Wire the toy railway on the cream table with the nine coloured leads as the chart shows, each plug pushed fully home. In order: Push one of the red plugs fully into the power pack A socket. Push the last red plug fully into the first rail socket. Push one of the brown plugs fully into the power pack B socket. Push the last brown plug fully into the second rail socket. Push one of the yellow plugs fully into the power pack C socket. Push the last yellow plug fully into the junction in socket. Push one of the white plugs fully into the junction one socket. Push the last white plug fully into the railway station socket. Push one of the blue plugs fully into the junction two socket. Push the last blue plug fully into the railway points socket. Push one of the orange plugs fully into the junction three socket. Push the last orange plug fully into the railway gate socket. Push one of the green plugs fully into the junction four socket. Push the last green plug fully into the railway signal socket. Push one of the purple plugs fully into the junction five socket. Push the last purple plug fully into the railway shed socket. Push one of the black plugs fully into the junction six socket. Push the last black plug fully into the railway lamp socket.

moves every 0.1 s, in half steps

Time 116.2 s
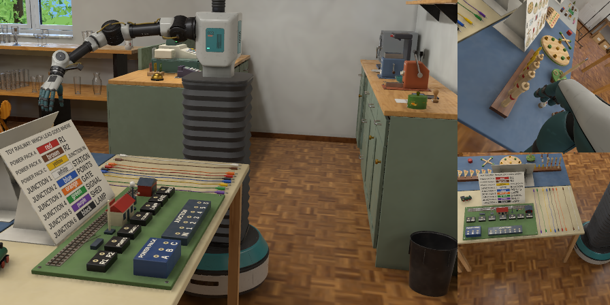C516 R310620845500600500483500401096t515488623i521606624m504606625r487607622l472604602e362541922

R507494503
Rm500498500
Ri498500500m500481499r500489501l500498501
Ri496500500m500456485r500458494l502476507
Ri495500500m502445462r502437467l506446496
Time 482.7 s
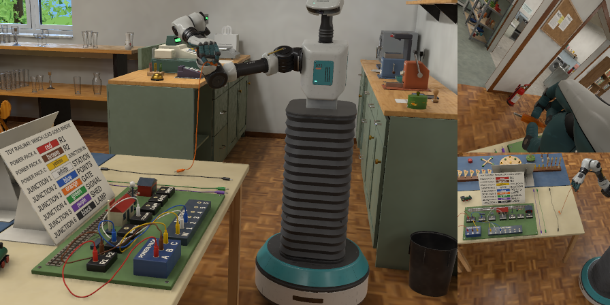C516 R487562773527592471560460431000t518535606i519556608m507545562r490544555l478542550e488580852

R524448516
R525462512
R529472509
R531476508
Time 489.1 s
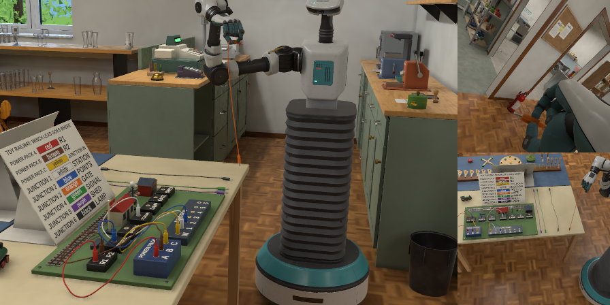C516 R509543777527592471560460431000t518535606i519556608m507545562r490544555l478542550e489577845

hold
hold
hold
hold
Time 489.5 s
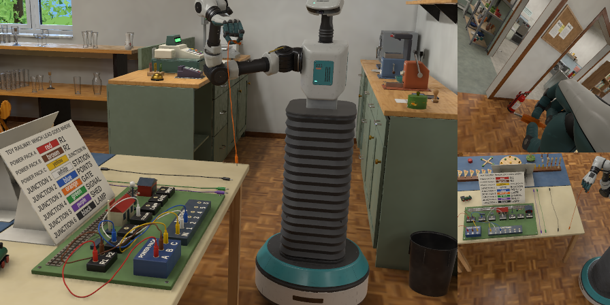C516 R509543777527592471560460431000t518535606i519556608m507545562r490544555l478542550e489577845

hold
hold
hold
hold
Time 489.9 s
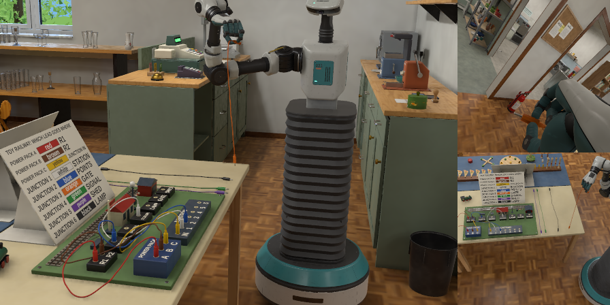C516 R509543777527592471560460431000t518535606i519556608m507545562r490544555l478542550e489577845

hold
hold
hold
hold
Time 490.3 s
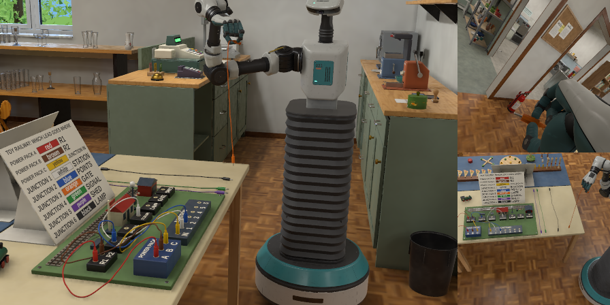C516 R509543777527592471560460431000t518535606i519556608m507545562r490544555l478542550e489577845

hold
hold
hold
hold
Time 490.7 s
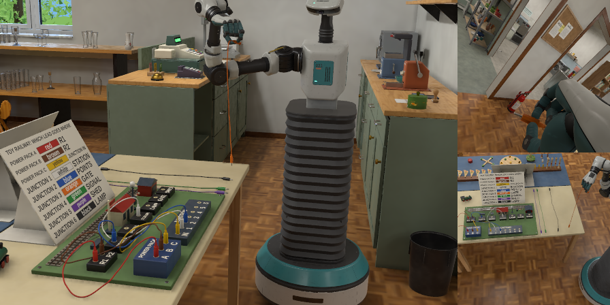C516 R509543777527592471560460431000t518535606i519556608m507545562r490544555l478542550e489577845

hold
hold
hold
hold
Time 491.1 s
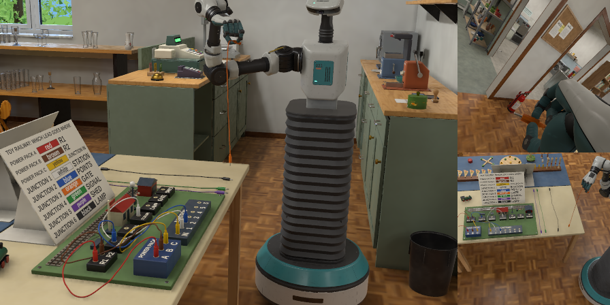C516 R509543777527592471560460431000t518535606i519556608m507545562r490544555l478542550e489577845

hold
hold
hold
hold
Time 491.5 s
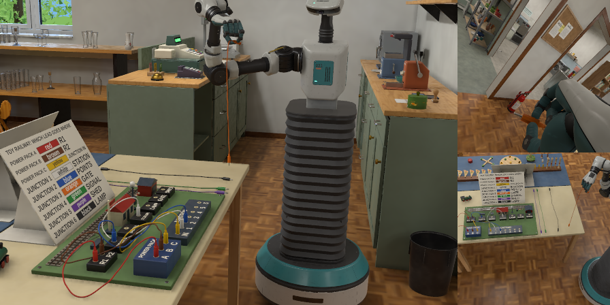C516 R509543777527592471560460431000t518535606i519556608m507545562r490544555l478542550e489577845

hold
hold
hold
hold
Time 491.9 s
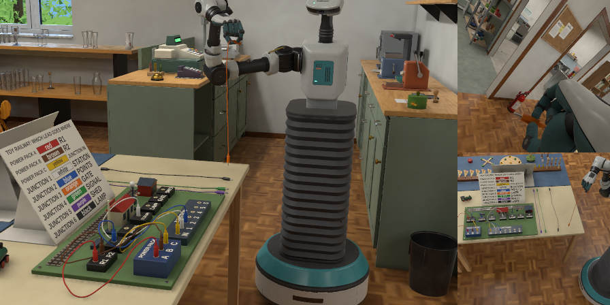C516 R509543777527592471560460431000t518535606i519556608m507545562r490544555l478542550e489577845

hold
hold
hold
hold
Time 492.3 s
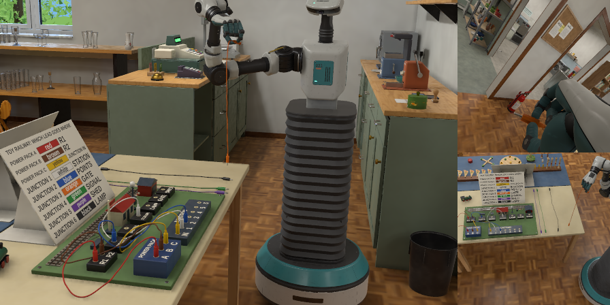C516 R509543777527592471560460431000t518535606i519556608m507545562r490544555l478542550e489577845

hold
hold
hold
hold
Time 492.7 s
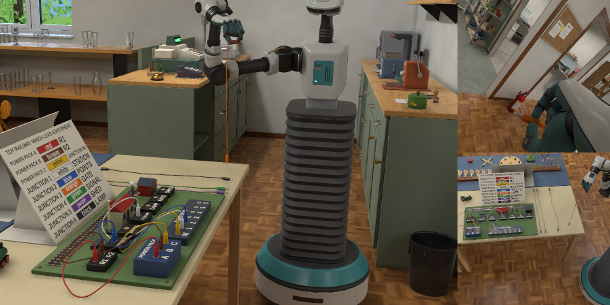C516 R509543777527592471560460431000t518535606i519556608m507545562r490544555l478542550e489577845

hold
hold
hold
hold
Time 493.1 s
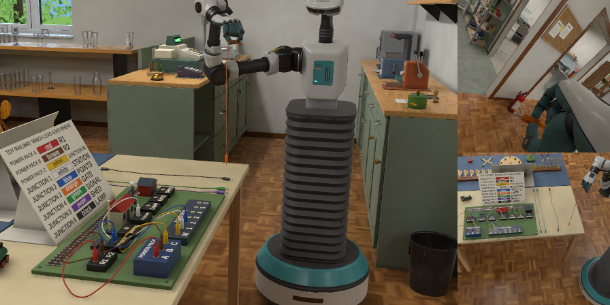C516 R509543777527592471560460431000t518535606i519556608m507545562r490544555l478542550e489577845

hold
B501500500
B505500500
B511500500
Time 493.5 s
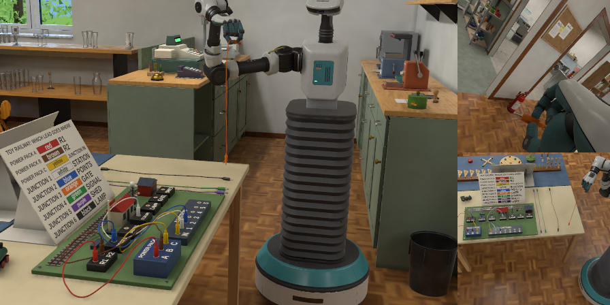C516 R509543777527592470560460431000t518535606i519556608m507545562r490544555l478542550e489577844

B518500501
B525500501
B531500501
B537500501
